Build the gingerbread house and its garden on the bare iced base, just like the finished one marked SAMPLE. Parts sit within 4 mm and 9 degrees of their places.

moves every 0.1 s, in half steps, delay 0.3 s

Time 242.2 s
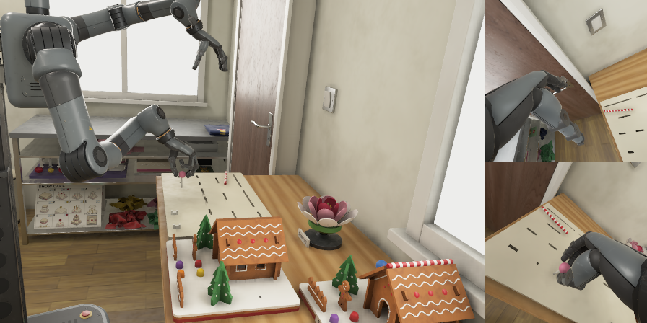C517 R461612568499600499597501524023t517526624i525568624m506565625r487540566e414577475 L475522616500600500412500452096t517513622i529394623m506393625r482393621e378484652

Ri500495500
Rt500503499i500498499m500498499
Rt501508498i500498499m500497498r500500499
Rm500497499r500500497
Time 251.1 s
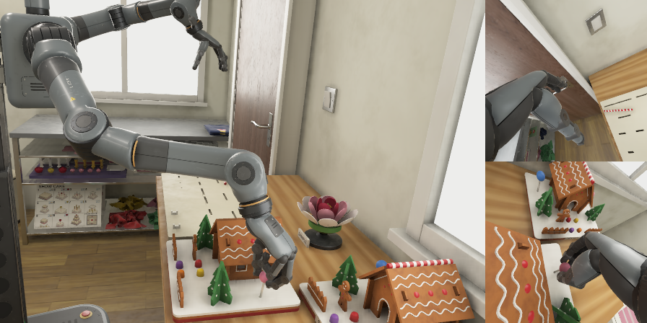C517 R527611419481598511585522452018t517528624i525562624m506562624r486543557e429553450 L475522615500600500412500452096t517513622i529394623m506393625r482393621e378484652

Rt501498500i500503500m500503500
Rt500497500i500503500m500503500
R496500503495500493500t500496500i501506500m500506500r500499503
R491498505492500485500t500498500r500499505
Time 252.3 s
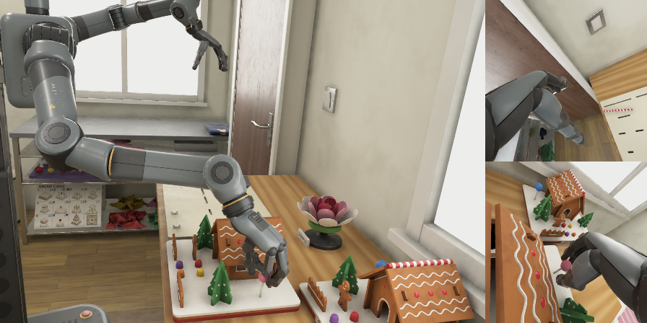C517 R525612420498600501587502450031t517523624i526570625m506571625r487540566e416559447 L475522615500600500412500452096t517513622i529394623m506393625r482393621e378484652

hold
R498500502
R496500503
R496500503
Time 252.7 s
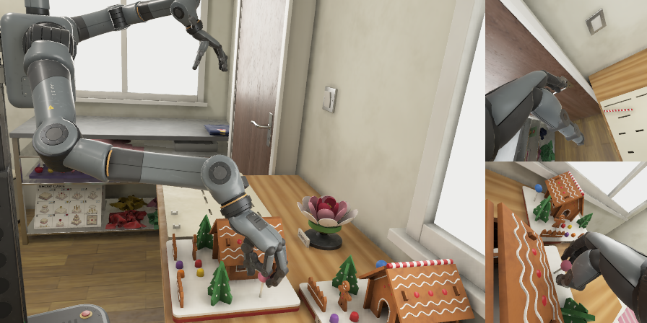C517 R525611420500600500587500450031t517523624i526570625m506571625r487540566e415560446 L475522615500600500412500452096t517513622i529394623m506393625r482393621e378484652

R496500503
R496500501
R496500501
hold
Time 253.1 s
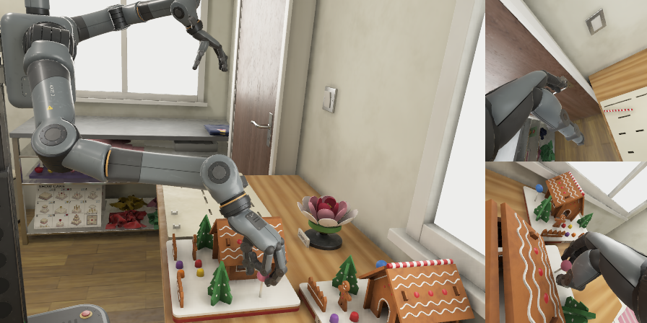C517 R524611420500600500587500450031t517523624i526570625m506571625r487540566e414560446 L476522615500600500412500452096t517513622i529394623m506393625r482393621e378484652

hold
hold
Rt500498500i500502500m500502500
Rt500496500i500505500m500505500
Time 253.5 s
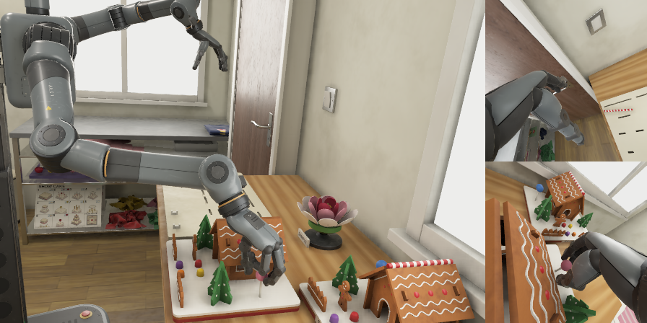C517 R524612421500600500587500450031t517523624i526570625m506571625r487540566e413560446 L476522615500600500412500452096t517513622i529394623m506393625r482393621e378484652

Rm500504500
hold
hold
hold
R500498500
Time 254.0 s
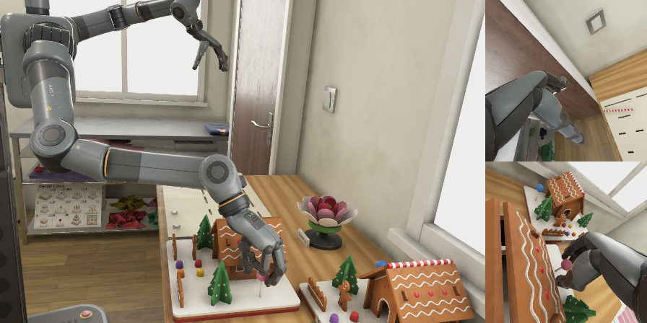C517 R524612421500600500587500450038t517520624i526574625m506574625r487540566e413560446 L476522615500600500412500452096t517513622i529394623m506393625r482393621e378484652

R500488500
R500474500
R500460500
R500452500
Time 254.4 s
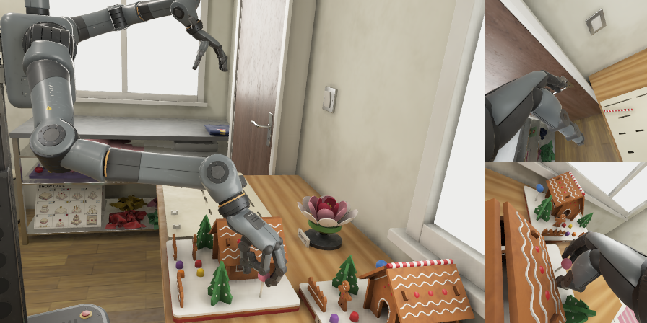C517 R524611421500600500587500450039t517519624i526575625m506575625r487540566e413560446 L476522615500600500412500452096t517513622i529394623m506393625r482393621e378484652

R502458500
R502472498
R500486498
R500492500
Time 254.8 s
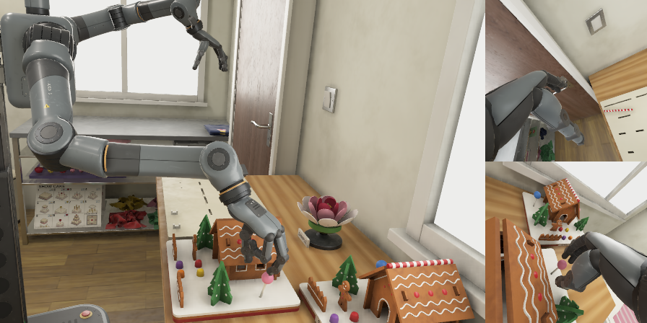C517 R524604421500600500587500450039t517519624i526575625m506575625r487540566e413558444 L476522615500600500412500452096t517513622i529394623m506393625r482393621e378484652

hold
hold
hold
R500488500
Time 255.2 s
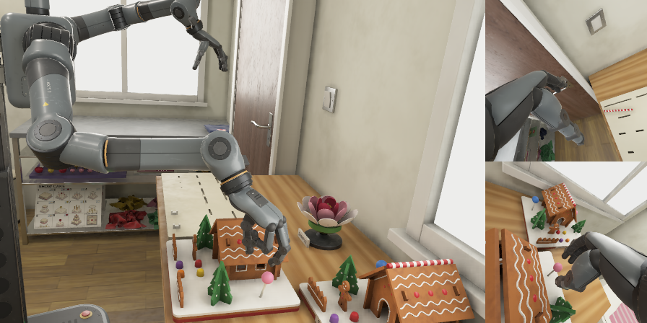C517 R524600420500600500587500450039t517519624i526575625m506575625r487540566e413557444 L476522615500600500412500452096t517513622i529394623m506393625r482393621e378484652

R500478500
R502476498
R504486497i500499500m500499500
R506512497
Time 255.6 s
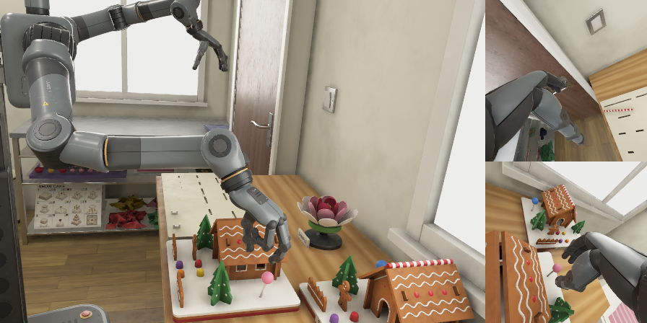C517 R524598421500600500587500450039t517519624i526575625m506575625r487540566e413557443 L476522615500600500412500452096t517513622i529394623m506393625r482393621e378484652

R504538497
R502540498t500501500
R502530500
R500516500498500500500
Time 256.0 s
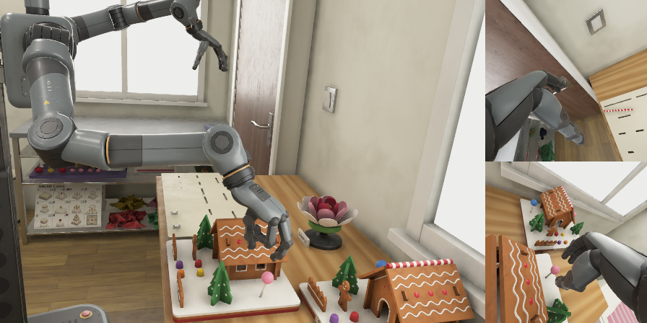C517 R525598420500600500587500450039t517519624i526575625m506574625r487540566e415556443 L475522615500600500412500452096t517513622i529394623m506393625r482393621e378484652

hold
hold
hold
hold
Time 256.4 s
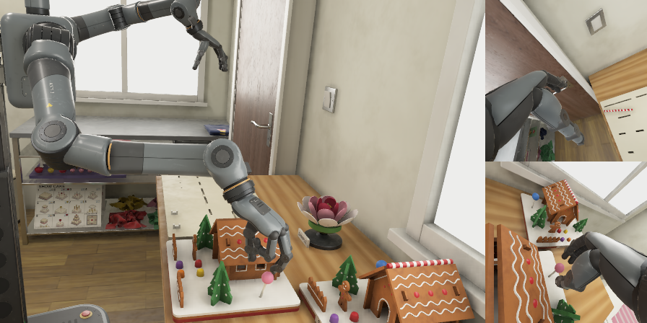C517 R526603420500600500587500450038t517520624i526574625m506574625r487540566e415558445 L476522615500600500412500452096t517513622i529394623m506393625r482393621e378484652

R506506497
R511514493
R511524491
R511532493t500504500i500497500m500497500
R506528497t500506500i500495500m500495500
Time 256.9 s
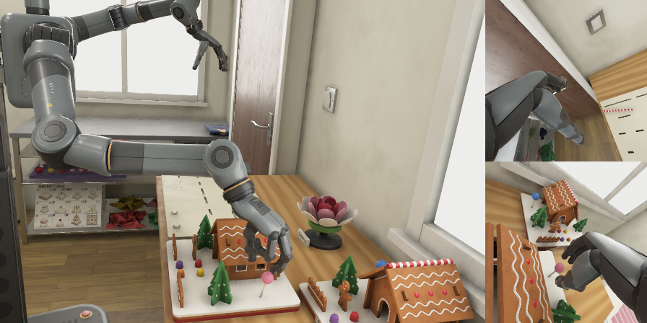C517 R526604419500600500587500450038t517520624i526574625m506574625r487540566e416558445 L475522615500600500412500452096t517513622i529394623m506393625r482393621e378484652

R502520500t500506500i500495500m500495500
Rt500506500i500495500m500495500
Rt500505500i500495500m500495500
Rt500505500i500495500m500495500
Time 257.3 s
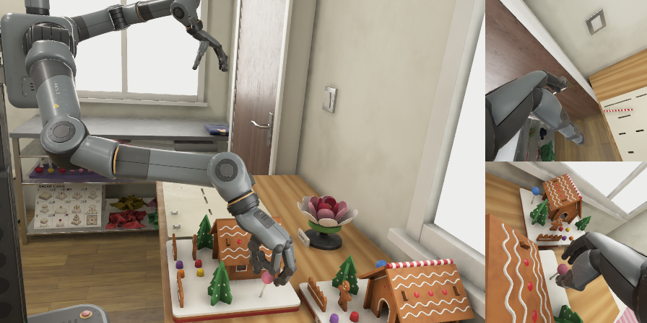C517 R528609418499600500587500450035t517522624i526573625m506572625r487540566e419558447 L476522615500600500412500452096t517513622i529394623m506393625r482393621e378484652

Rt500505500i499495500m500495500
Ri499495500m500495500
Rt500503499i500499500m500499500
Rt501508498i500498499m500498499r500500499
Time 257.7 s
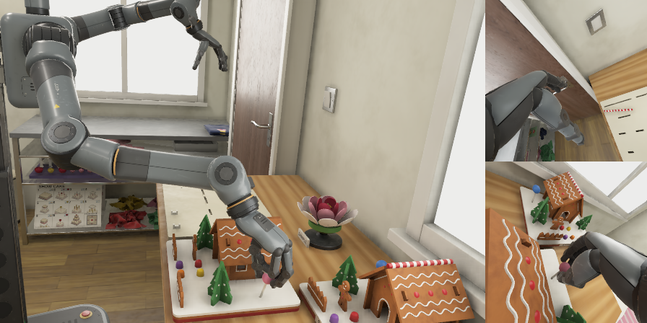C517 R528611418500600500587500450021t517528624i525566625m506566625r487540566e418559448 L475522615500600500412500452096t517513622i529394623m506393625r482393621e378484652

Rt501512496i500496498m500497497r500500497
Rt501510497m500496498
Rt501510497i500494498m500494498r500500497
Rr500500497
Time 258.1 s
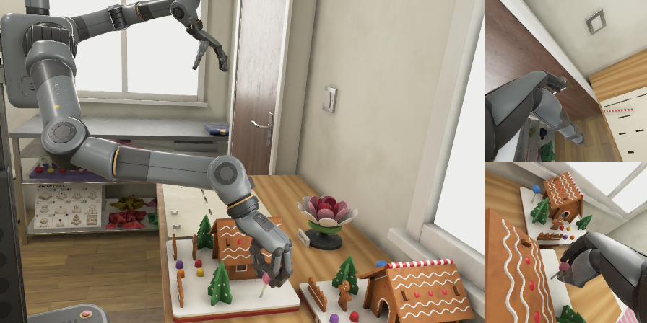C517 R528611418500600500587500450017t517530624i525564625m506564625r487541566e418559448 L476522615500600500412500452096t517513622i529394623m506393625r482393621e378484652

hold
Rr500500497
hold
R498498502498500498500r500501497
R493498505497500496500
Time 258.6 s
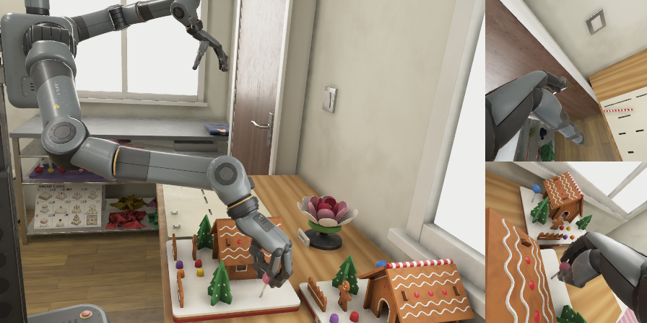C517 R528611418500600500587500450016t517531624i525564624m506563625r487541562e418559448 L476522615500600500412500452096t517513622i529394623m506393625r482393621e378484652

R491498507495500493500
R491498507495500491500r500501498
R491500505497500494500t500505499i500497500m500497499r500500499
R496502503t500501500i500500501m500499500r500500501
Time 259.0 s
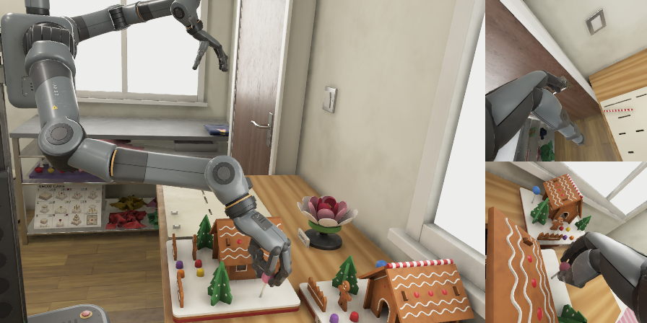C517 R527611419502600498587497450016t517531624i525564624m506563625r487541558e417559447 L476522615500600500412500452096t517513622i529394623m506393625r482393621e378484652

R498504502t500499500i500501500m500501500
Rt500499500i500502500m500502500
Rt500498500i500502500m500503500
Rt500498500i500503500m500503500
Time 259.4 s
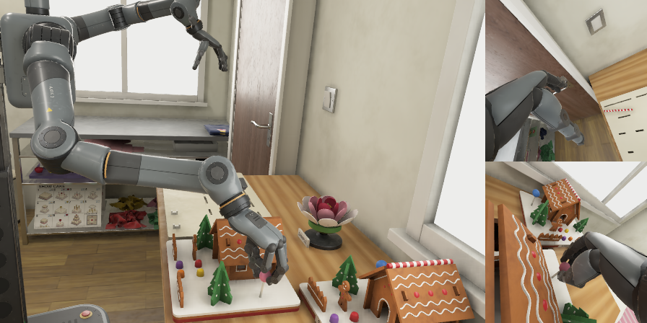C517 R526611419506600495586492450018t517530624i525565625m506564625r487542558e413561447 L475522615500600500412500452096t517513622i529394623m506393625r482393621e378484652

Rt500494500i501505500m500505500r500499503
R498500500501500504500i500504500r500499505
R496498501503500506500r500499506
R496498501505498507500r500499505
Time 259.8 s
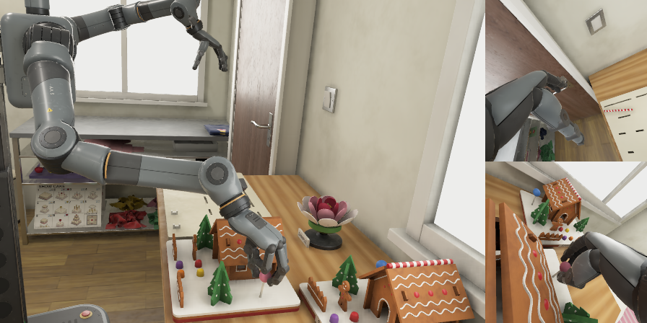C517 R526611419506600495586493450023t516527624i525567625m506567625r487542559e413561447 L476522615500600500412500452096t517513622i529394623m506393625r482393621e378484652

R496498501505498505500
R496498499503500504500
Rr500500501
hold
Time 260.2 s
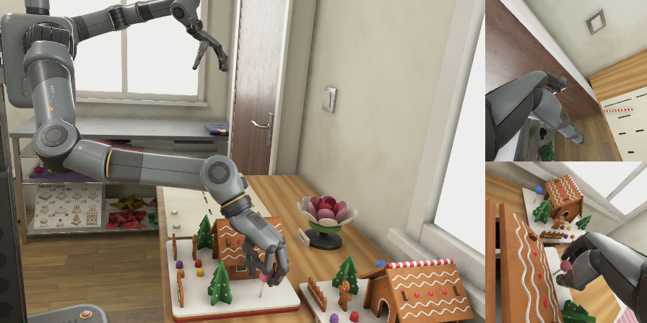C517 R525611420502600498587497451031t516523624i526571625m506571625r487540565e414560447 L476522615500600500412500452096t517513622i529394623m506393625r482393621e378484652

R500500502
R500500502502500500500
hold
hold
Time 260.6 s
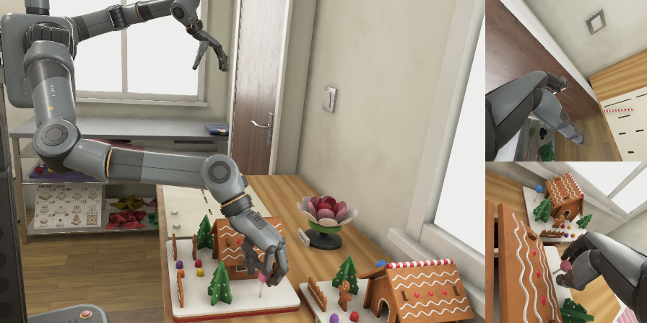C517 R525611420500600499587500451031t516523624i526571625m506571625r487540567e415560447 L476522615500600500412500452096t517513622i529394623m506393625r482393621e378484652

R498500502
R496500503
R494500503
hold
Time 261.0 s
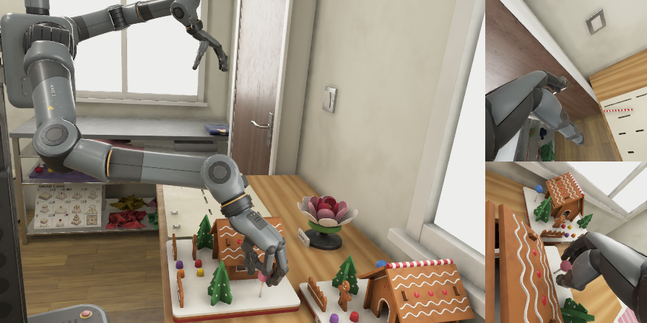C517 R525611420500600500587500451031t516523624i526571625m506571625r487540567e415560447 L476522615500600500412500452096t517513622i529394623m506393625r482393621e378484652

R496498501
hold
R498500502
hold
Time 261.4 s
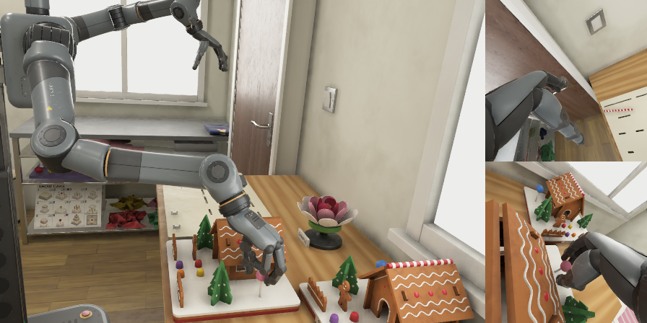C517 R524611420500600500587500451031t516523624i526571625m506571625r487540567e414560447 L475522615500600500412500452096t517513622i529394623m506393625r482393621e378484652

hold
Rt500499500i500502500m500502500
Rt500496500i500504500m500504500
Rm500504500
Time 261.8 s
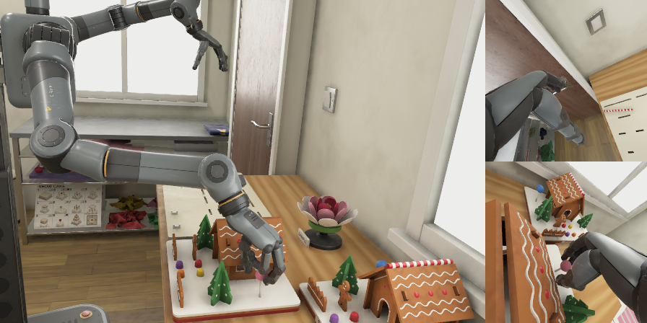C517 R524611421500600500587500451032t516523624i526571625m506571625r487540567e413561447 L476522615500600500412500452096t517513622i529394623m506393625r482393621e378484652

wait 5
R500498500
R500488500
R500474500
R500460500
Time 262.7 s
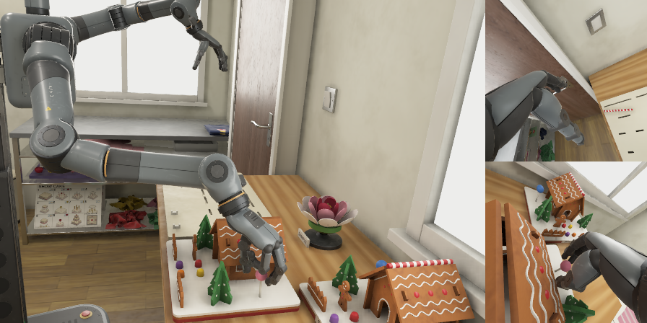C517 R524611421500600500587500451039t516519624i526574625m506575625r487540567e413560446 L476522615500600500412500452096t517513622i529394623m506393625r482393621e378484652

R500452500
R500460498e502484486
R502472498
R500486500
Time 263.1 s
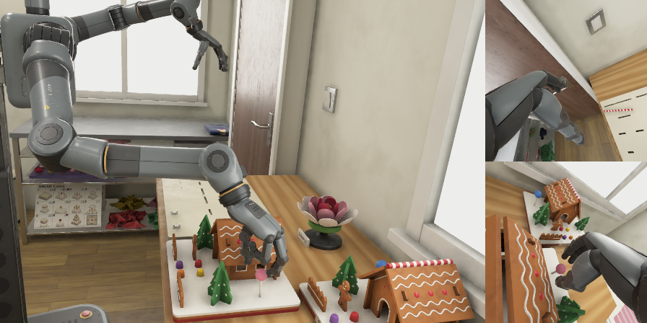C517 R524605421500600500587500451039t516519624i526574625m506575625r487540567e413559445 L476522615500600500412500452096t517513622i529394623m506393625r482393621e378484652

R500492500
hold
hold
hold
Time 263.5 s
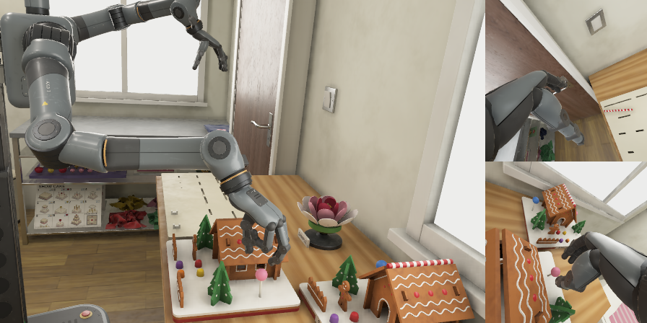C517 R524599421500600500587500451039t516519624i526574625m506575625r487540567e413557443 L476522615500600500412500452096t517513622i529394623m506393625r482393621e378484652

Rt500499500i500502500m500499499
Rt500492501i501509502m500490495
Rt500481501i502520501m500478480
Rt500474499i502525499m500472462
Rt501476497i502521497m500480458
Rm500491475
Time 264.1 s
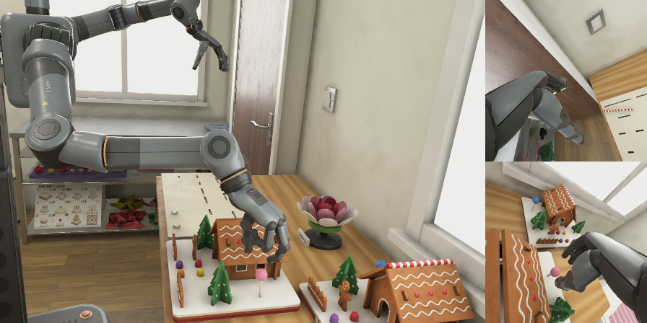C517 R524599420500600500587500451041t516517624i526578626m506572623r487540567e413557443 L476522615500600500412500452096t517513622i529394623m506393625r482393621e378484652

Rm500499489
Rm500500496
hold
hold
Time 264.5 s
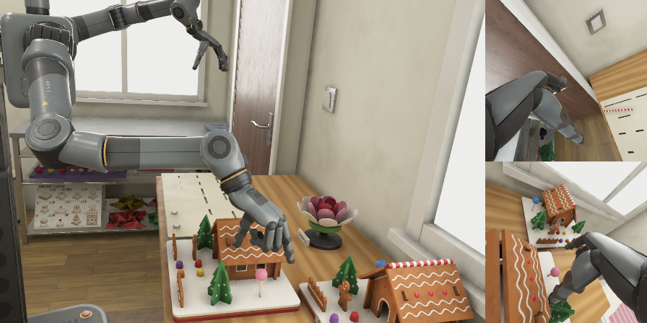C517 R524599420500600500587500451069t517488622i529605624m506543578r487540567e413557443 L476522615500600500412500452096t517513622i529394623m506393625r482393621e378484652

R500486502t500505501i500495501
R499470506t500510501i499489501
R495452522498498500500t500514502i499489501
R492440543t500513497i499488496
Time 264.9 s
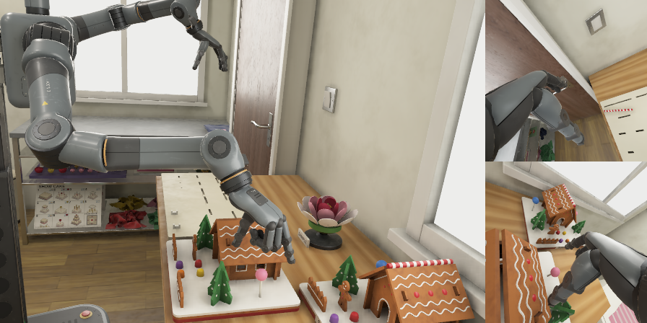C517 R524599421500600500587500451071t517487622i529605624m506544575r487540567e413557443 L476522615500600500412500452096t517513622i529394623m506393625r482393621e378484652

R488448571500496502500t500513490i499488491
R486466593500494502500t500512486i499488486
R484486603500494500500t500511487i499489488
R484500605502494500500t500511493i499490493e496516512
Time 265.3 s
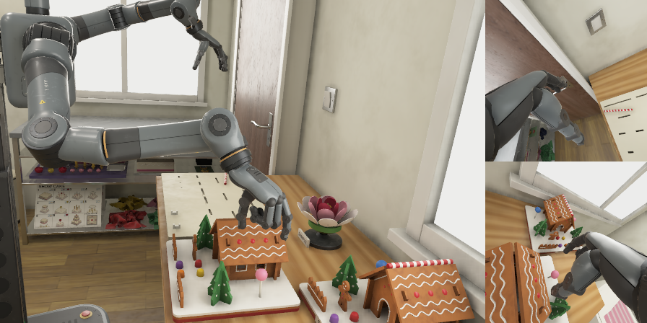C517 R523588427500600499588499452046t517504622i527589623m506544575r487540567e412556442 L476522615500600500412500452096t517513622i529394623m506393625r482393621e378484652

R484512607502494500500t500511497i499490497e498516514
R484516607500494500500t500511499i499490499
R482518607500494502500t500500499i500499499
R484518605502494502500t500501499i500498499m500500497r500501498
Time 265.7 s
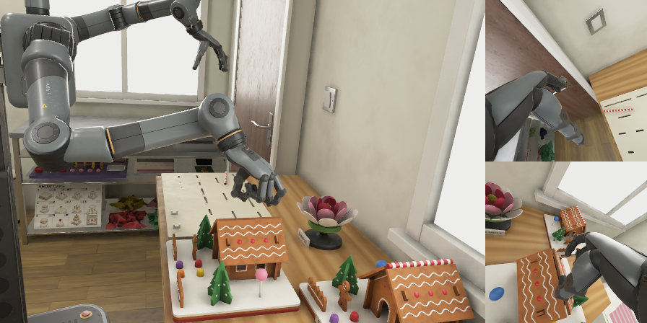C517 R520586450500600499590500456024t517518608i526574609m506544575r487540567e411559444 L476522616500600500412500452096t517513622i529394623m506393625r482393621e378484652

R484518605502494500500t500498500i500496500m500500499r500501500
R484520607500494500500t500502501i500496501m500500501r500500501
R484520607500494500500t500504501i500497501
R482518605500494500500t500504500m500500501e518514533
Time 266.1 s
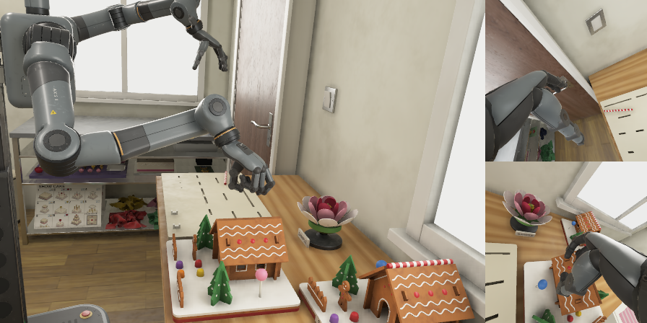C517 R517590473500600499591500460016t517523607i526568608m506544574r487541566e412563449 L475522615500600500412500452096t517513622i529394623m506393625r482393621e378484652

R482518605500492500500e520514535
R484518605502492500500t500501499i500497499m500500499r500500499e521516541
R484520605502494500500i500499500e522516547
R484520605500494500500i500499499e523514552
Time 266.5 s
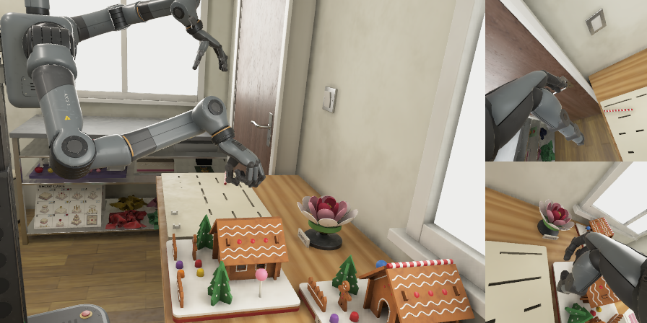C517 R513594497500600499593500464011t517527608i526564609m506544575r487540567e416568457 L476522615500600500412500452096t517513622i529394623m506393625r482393621e378484652

R484520605500494500500t500501500i500501500e523514556
R482518605502494500500i500501500m500500501r500500501e521512557
R482518607502494500500e520510559
R482518605500494500500
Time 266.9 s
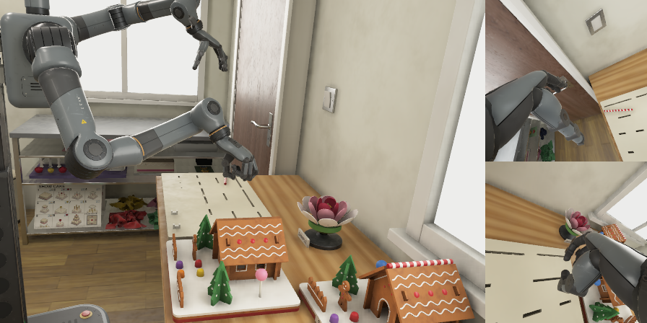C517 R510598520500600499595500469009t518528607i525563608m506544574r487540566e421571467 L476522615500600500412500452096t517513622i529394623m506393625r482393621e378484652

R484520605500494500500
R484520607502494500500
R482518605502494500500
R482518605500494500500
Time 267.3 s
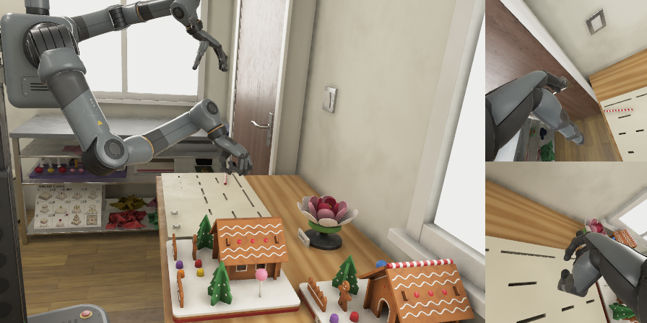C517 R507602540500600499596500472009t518528607i525564609m506544575r487540567e426573480 L475522615500600500412500452096t517513622i529394623m506393625r482393621e378484652

R484520605500494500500e517490571
R484522605500494500500e515486571
R482526603502494500500e511482572
R482530601502494500500e520472563
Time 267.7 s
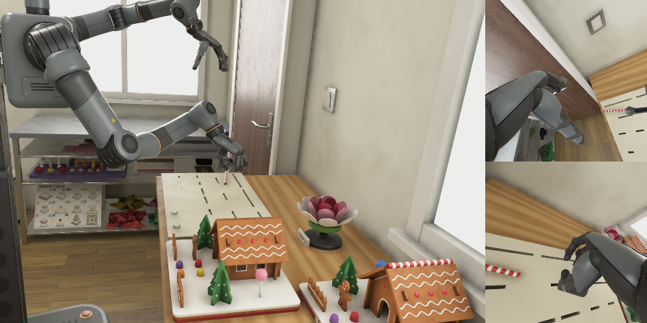C517 R504607564499600499597500476009t518528607i525564609m506544575r487540567e429573496 L476522615500600500412500452096t517513622i529394623m506393625r482393621e378484652

R484534589500494500500e527464554
R488536571e517468551
R494534544502498500500
R495528522
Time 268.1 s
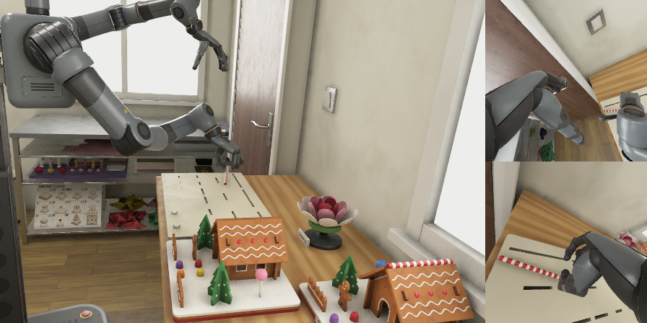C517 R500613589499600499598501481009t518528607i525564609m506544575r487540567e433569512 L475522616500600500412500452096t517513622i529394623m506393625r482393621e378484652

R499516506
R500504502
hold
hold
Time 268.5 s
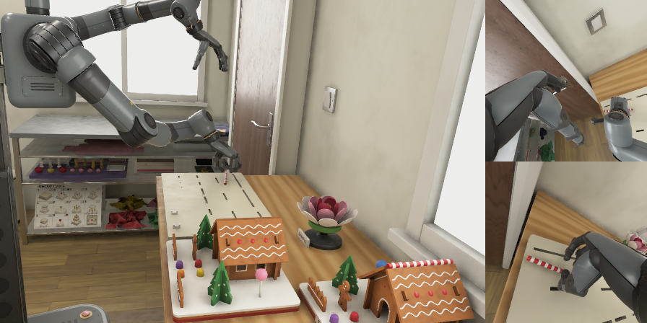C517 R498620598499600499598501482009t518528607i525564609m506544575r487540567e435564521 L476522616500600500412500452096t517513622i529394623m506393625r482393621e378484652

hold
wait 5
R498506500500502500500
R496514499
R496520499500504498500
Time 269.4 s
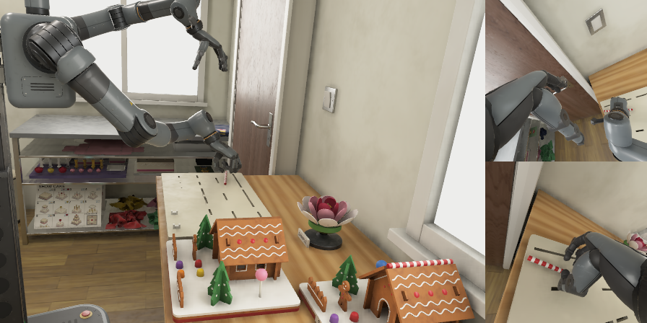C517 R498620598499600499598501483009t518528607i525564609m506544575r487540567e434564521 L476522615500600500412500452096t517513622i529394623m506393625r482393621e378484652

R498524500
R498522500500502500500
R500516500
hold
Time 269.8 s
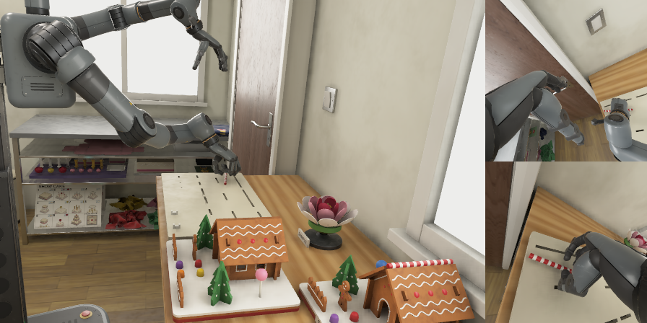C517 R498624598500600499598500480009t518528607i525564609m506544575r487540567e434564522 L476522615500600500412500452096t517513622i529394623m506393625r482393621e378484652

hold
hold
hold
R500502500
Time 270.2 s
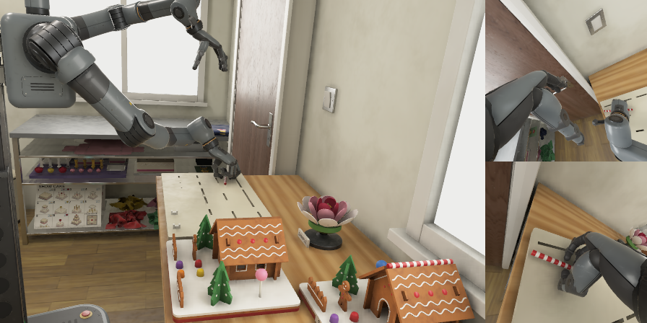C517 R498627598500600499598500480009t518528607i525564609m506544575r487540567e433565523 L476522616500600500412500452096t517513622i529394623m506393625r482393621e378484652

hold
R500502500
Rt500502500i500498500
Rt500504500i500496500
R500504500i500496500
Ri500496500
Rt500502501i500496501
R500502500i500496501
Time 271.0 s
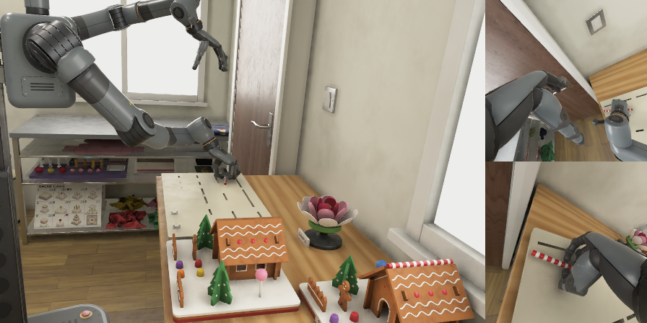C517 R498627598500600499598500480005t518531607i525561608m506544575r487540567e433564523 L475522615500600500412500452096t517513622i529394623m506393625r482393621e378484652

Rt500502501i500496501
Rt500503500i500495500
Rt500500499i500499500
Rt500502499i500498498m500500498r500500498
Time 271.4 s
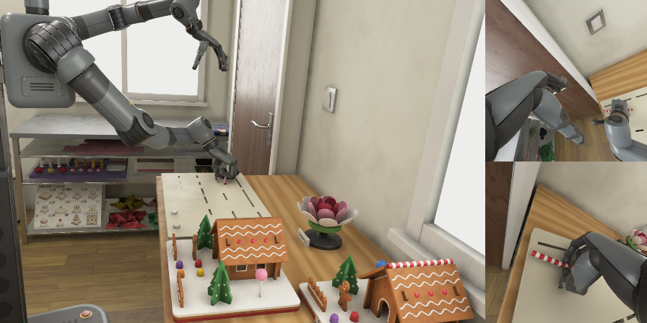C517 R498627598500600499598500480000t518533607i525556609m506544575r487540567e433564523 L475522615500600500412500452096t517513622i529394623m506393625r482393621e378484652

Rt501503499i500498498m500500497r500500497
R498502498t501504499i500497499
Ri500497499m500500497r500500497
Rt500503499m500500497r500500497
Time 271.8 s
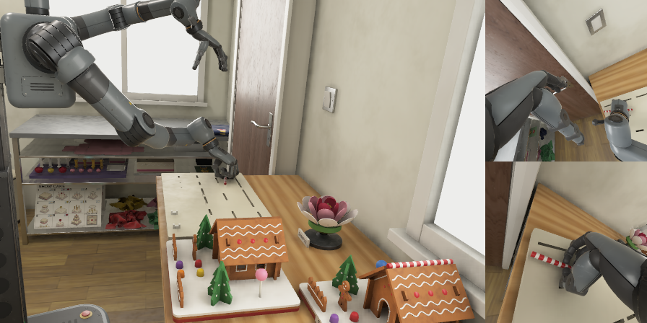C517 R498627598500600499598500480000t517533607i525555608m506544574r487540566e433564523 L475522615500600500412500452096t517513622i529394623m506393625r482393621e378484652

hold
Ri500496498m500500497r500500497
hold
Rt501504499m500500497r500501497
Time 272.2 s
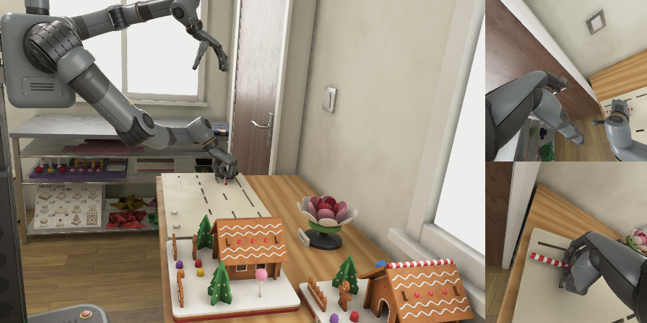C517 R498627598500600499598500480000t517534607i525555609m506544570r487540562e433565523 L475522616500600500412500452096t517513622i529394623m506393625r482393621e378484652

hold
hold
R500492498t501503499m500501498r500501499
R503482494500502500500
R505474474500504500500
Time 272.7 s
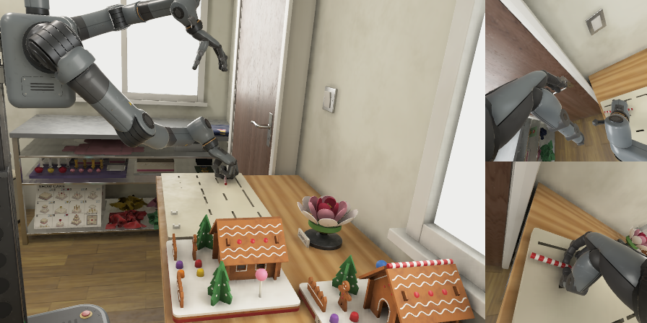C517 R498627598500600499598500480000t517534607i525554608m506544567r487541559e433565523 L475522615500600500412500452096t517513622i529394623m506393625r482393621e378484652

R507472450500508500500
R510470425500518500500
R513470407500524500500
R513470401500526500500
